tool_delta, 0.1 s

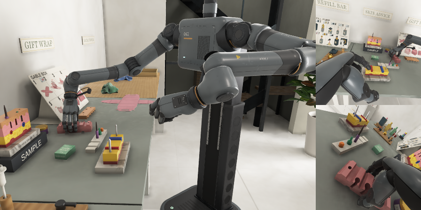R -412 443 1042, 1 100 0, 17 0 -99, 65, tips 17 6 124, 27 87 125, 6 88 125, -16 88 121. L 24 247 678, -17 70 70, 97 0 24, 40, tips 17 -8 123, 27 -84 125, 6 -43 75, -13 -40 66. Base. Camera 471, 0 30 95, 100 -1 0

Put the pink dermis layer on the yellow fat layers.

R501500510500500500501t500500500i500500500m500501500r500500500 L500500500500500500501t500500500i500500500m500500500r500500500 B500500500
